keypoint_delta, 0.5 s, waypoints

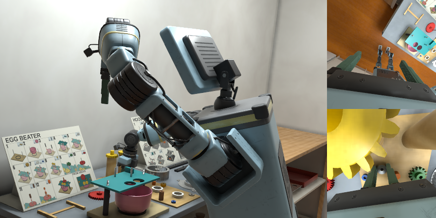R -124 700 2135, -13 99 6, 42 0 91, 27. L -140 212 1436, 0 100 0, 26 0 97, 110. Base. Camera 1544, 1 16 99, 100 -9 0

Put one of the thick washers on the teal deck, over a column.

R493392402512501516480501471 L500500500 B500500500
